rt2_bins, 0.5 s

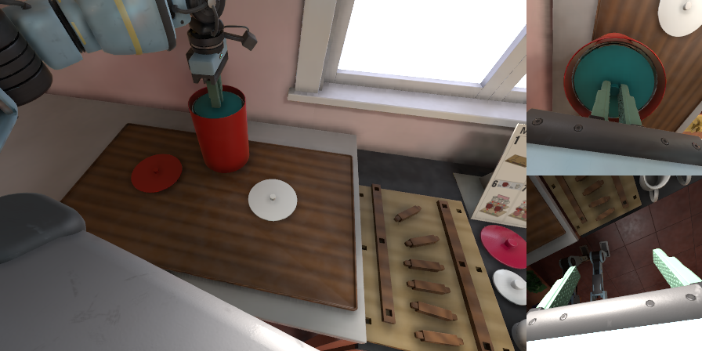R 328 -302 317, 0 0 -100, 1 -100 0, 110. L 613 336 202, 0 0 -100, -96 -26 0, 14. Base. Head 24 52. Camera 200 31 544, 56 25 -79, 41 -91 0

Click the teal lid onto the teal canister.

0 128 128 128 128 128 128 0 128 128 110 128 128 128 233 128 128 128 128 128
